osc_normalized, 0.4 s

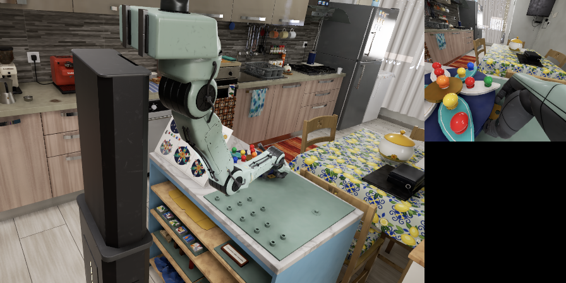R 759 250 28, 5 45 -89, 100 -8 2, 31, tips 21 22 149, 19 91 150, 8 53 89, -13 49 80. Base. Camera -307 -632 812, 55 72 -43, 82 -56 11

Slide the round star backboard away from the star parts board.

[0.019, 0.149, -0.001, -0.008, 0.003, 0.028, 0.51, 0.000, 0.000, 0.000, 0.000, 0.000, 0.000, 0.000, 0.000, 0.000, 0.000, 0.000, 0.000, 0.000, 0.000, 0.000]
